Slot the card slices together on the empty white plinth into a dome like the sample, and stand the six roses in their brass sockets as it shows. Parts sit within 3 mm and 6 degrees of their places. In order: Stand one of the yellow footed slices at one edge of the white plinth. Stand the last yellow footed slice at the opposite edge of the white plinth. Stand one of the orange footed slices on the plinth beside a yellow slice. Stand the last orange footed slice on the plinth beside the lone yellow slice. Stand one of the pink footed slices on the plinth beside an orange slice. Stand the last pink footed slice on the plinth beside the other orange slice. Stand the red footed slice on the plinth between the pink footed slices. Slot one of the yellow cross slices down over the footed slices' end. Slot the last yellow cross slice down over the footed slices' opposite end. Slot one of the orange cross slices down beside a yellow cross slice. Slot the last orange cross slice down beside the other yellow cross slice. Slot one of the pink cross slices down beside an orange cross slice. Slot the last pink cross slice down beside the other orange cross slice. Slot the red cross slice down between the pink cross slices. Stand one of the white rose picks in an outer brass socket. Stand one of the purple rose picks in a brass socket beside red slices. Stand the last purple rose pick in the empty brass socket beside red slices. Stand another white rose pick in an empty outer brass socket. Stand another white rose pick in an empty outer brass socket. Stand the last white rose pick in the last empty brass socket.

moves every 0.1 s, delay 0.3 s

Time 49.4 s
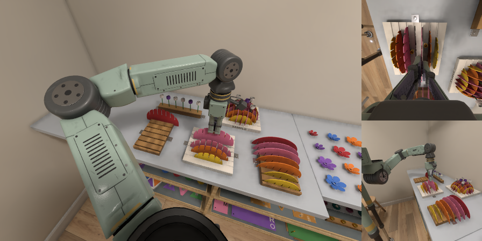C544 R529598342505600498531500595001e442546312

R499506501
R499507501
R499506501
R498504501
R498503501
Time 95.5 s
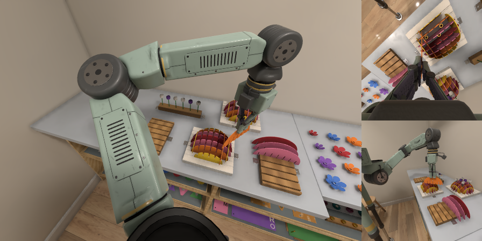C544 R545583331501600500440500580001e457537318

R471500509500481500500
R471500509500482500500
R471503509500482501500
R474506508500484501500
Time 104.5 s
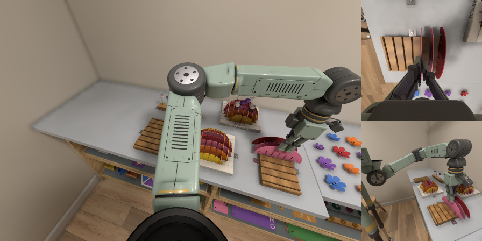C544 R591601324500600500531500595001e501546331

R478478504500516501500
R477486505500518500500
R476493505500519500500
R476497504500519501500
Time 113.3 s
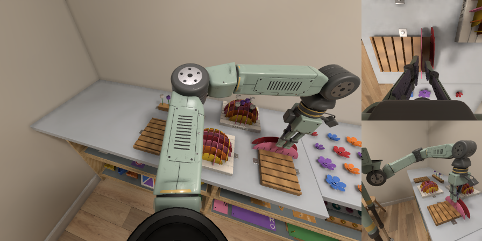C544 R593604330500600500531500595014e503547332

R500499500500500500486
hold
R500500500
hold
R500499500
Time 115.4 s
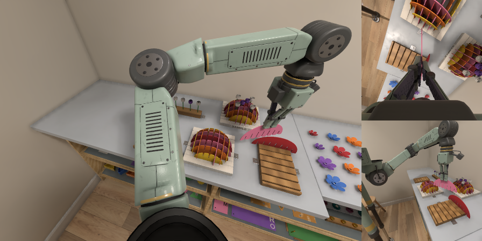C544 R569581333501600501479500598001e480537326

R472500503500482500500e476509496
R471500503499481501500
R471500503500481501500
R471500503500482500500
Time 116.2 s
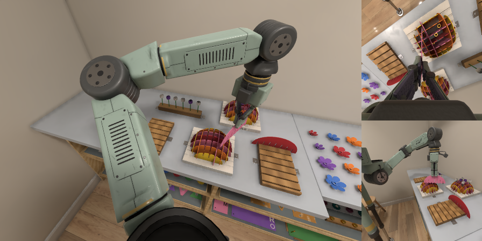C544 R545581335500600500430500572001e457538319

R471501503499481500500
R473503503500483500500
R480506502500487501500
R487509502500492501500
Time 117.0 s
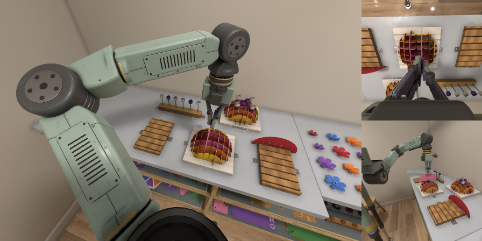C544 R523583338500600500405500532001e440537306

R500505501
R500510501
R500514501
R501514500
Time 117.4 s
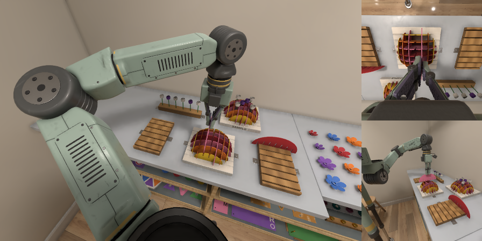C544 R523584338500600500405500531001e439537306

R500515500
R500517500
R500517500
R500517500
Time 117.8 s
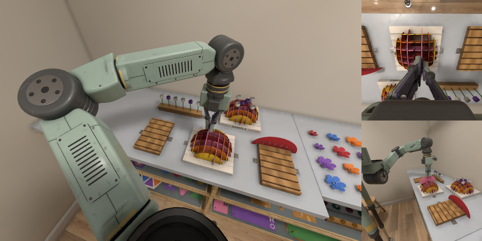C544 R523589338500600500405500531001e439539307

R500517500
R500515500
R500510500
hold
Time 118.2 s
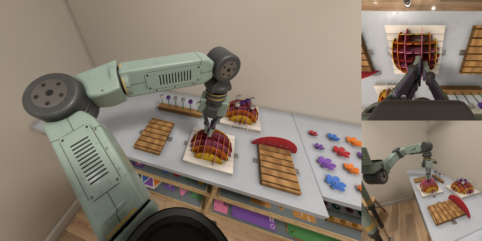C544 R523596338500600500405500531001e438542308

hold
hold
R500501500500500500510
hold
R500498500500500500504
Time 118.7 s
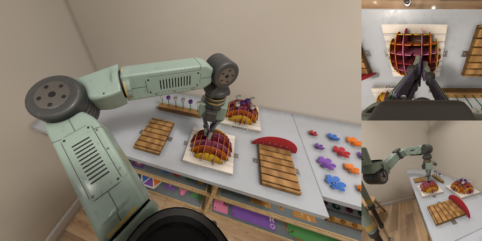C544 R523600338500600500405500531001e438543308

R501492500
R501491500500500500494
R500493500
R499496500500512500500
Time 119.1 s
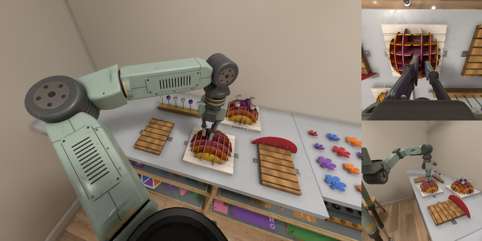C544 R523599338500600500405500531016e438543308

R500498500500533500500
R500500500500547500500
R500501500500552500500
R500500500500554500500
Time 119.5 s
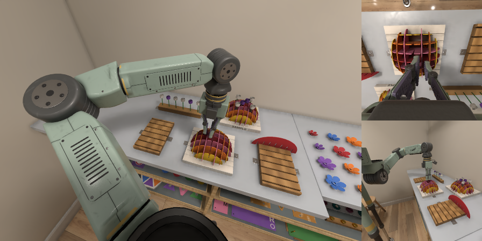C544 R523596338500600500406500533010e438543308

R500500500500554500500e501508504
R500500500500553500500e501503502
R500500500501553500500e500497499
R500502500500542500500
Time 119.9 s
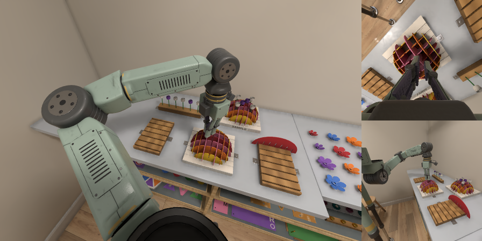C544 R523596338500600500456500590010e438552312

R500505500500522500500e500501500
R500507500
R500507500
R500507500
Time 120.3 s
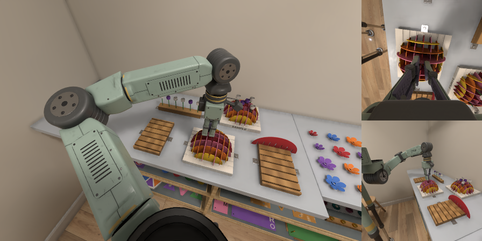C544 R523597338500600500526500597010e438552312

R500508500
R500507500
hold
hold
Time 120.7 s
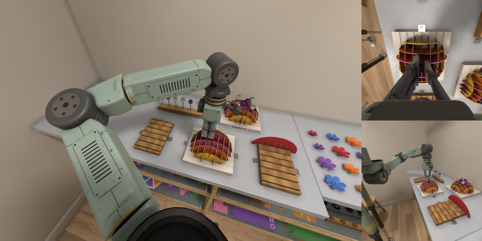C544 R523599338500600500531500595010e438553312

R503495500
R510487499
R527484499
R543488499500500500504
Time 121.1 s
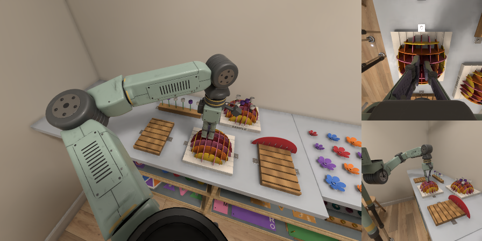C544 R523600338500600500531499595010e437553312

R554494500
R556498499
R556500499
R556500499
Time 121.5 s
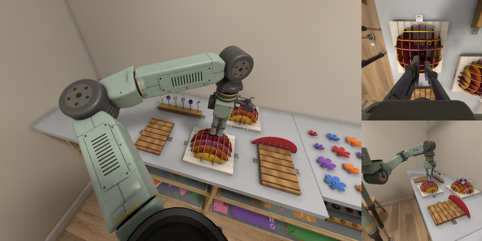C544 R533595338500600500531500595010e447549318

R557500499
R556500499
R556501499
R556501499
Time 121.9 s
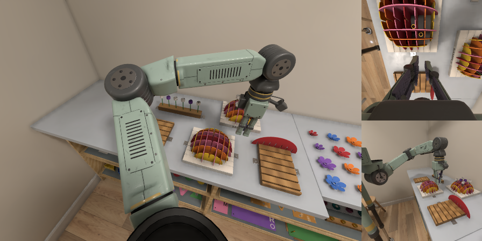C544 R558594337500600499531501595014e469545327

R553504499
R546508500
R531513500
R514515500
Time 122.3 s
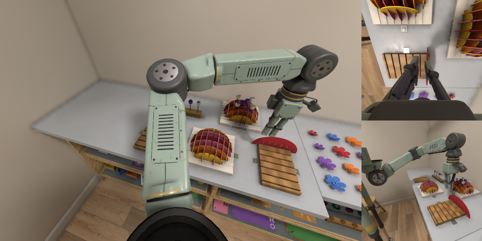C544 R581594337500600499531501595014e492544331

R504511501
R500504501
hold
hold
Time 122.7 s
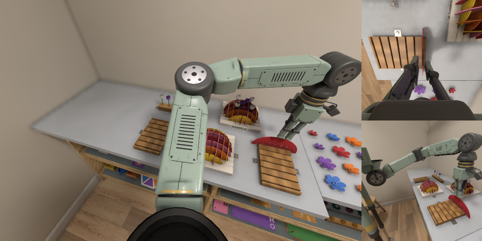C544 R595599336500600500531501595014e506546331

R500505501
R499511501
R499513501
R500511500
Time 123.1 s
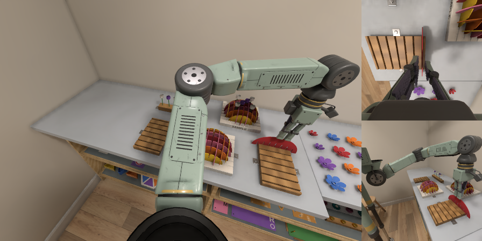C544 R595600336500600500531500595014e505547331

R500506500
hold
hold
R500499500500500500486
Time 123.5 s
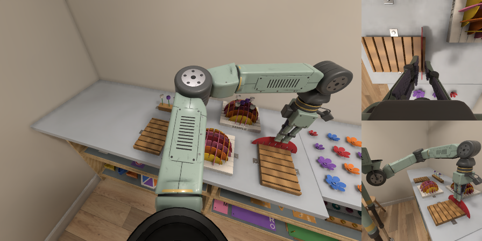C544 R595605337500600500531500595014e505549332

hold
hold
hold
hold
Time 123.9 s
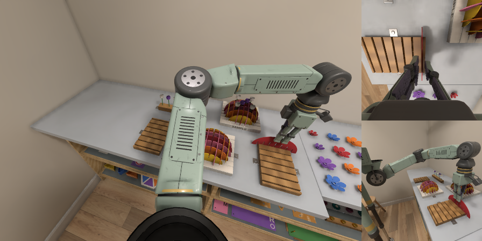C544 R595605337500600500531500595014e505549332

hold
hold
hold
R500499500
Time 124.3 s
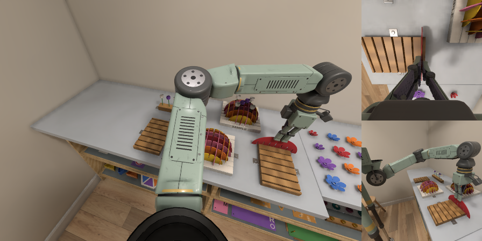C544 R595605337500600500531500595001e505549332

R500491500
R500479500
R498466500500501500500
R495459500500504501500
R487459500500509500500
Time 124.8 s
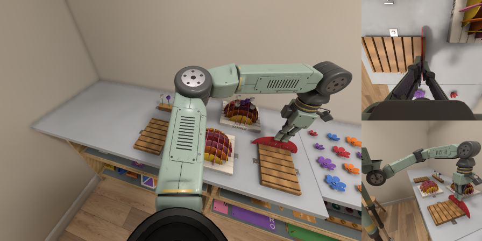C544 R595604337500600500531500595001e505548332

R480465499500513500500
R475477500500516500500
R474487500500518501500
R472494500500519501500
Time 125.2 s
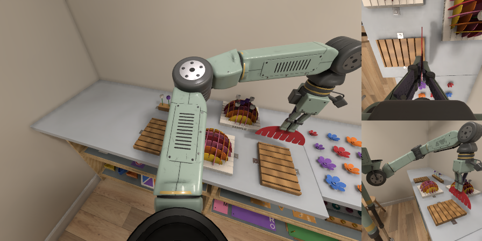C544 R594590337500600500535500594001e503541330

R472498499500519501500
R472500500499519500500
R473500500499518500500
R473500500500518501500
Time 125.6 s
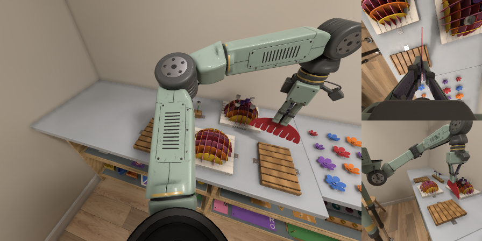C544 R582581337500600500560499580001e494540329

R472500499500518501500
R473501499500518500500
R472500500500519500500
R472500500500519501500e475504495
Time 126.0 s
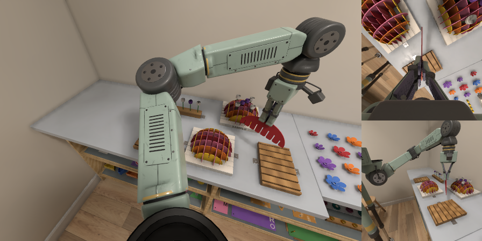C544 R571580337501600500577499564001e482543330

R473500500499518501500e475497491
R473500500499518501500e474497490
R473500500500518500500e474498489
R473500499500518500500e474497488
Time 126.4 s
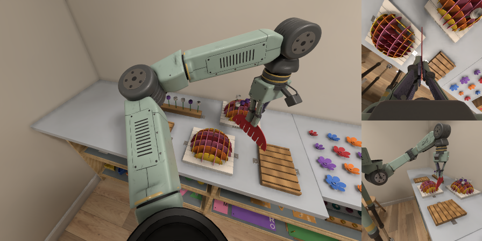C544 R558581336500600501593499537001e472546328

R473500499500518500500e475501489
R473500500500518500500e476500488
R472500500500519501500e475498485
R473501500500518501500e477500486
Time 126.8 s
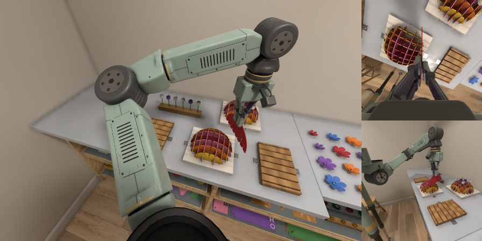C544 R547580336500600500599500514001e460545324

R475502500500517501500e478502487
R480505500499513500500e483500488
R487507500499509500500e487499490
R494505500500505500500e494499495
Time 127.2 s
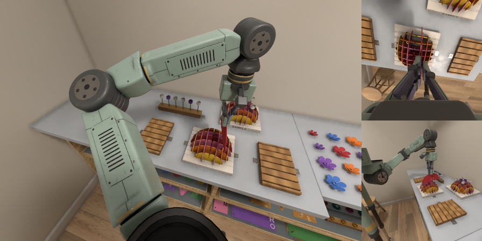C544 R534580336500600501599500483001e449545318

hold
hold
hold
R499506500
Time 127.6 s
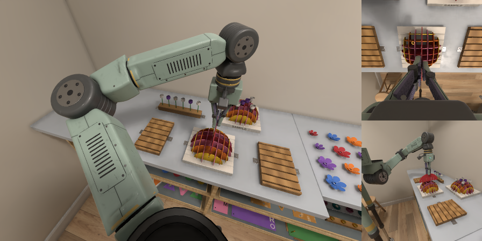C544 R528583336500600500595500469001e444545314

R499511501
R500515501
R500515500
R500516499
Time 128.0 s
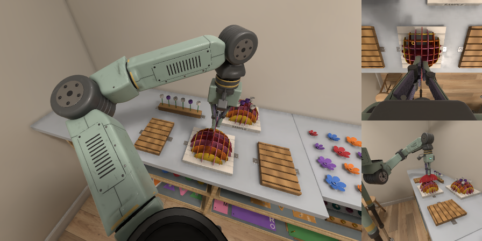C544 R528584336500600500595500469001e443546314

R500517500
R500517500
R500518500
R500517500
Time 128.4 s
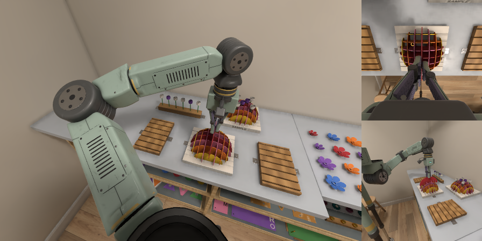C544 R528590336500600500595500469001e442549315

R500516500
R500510500
hold
hold
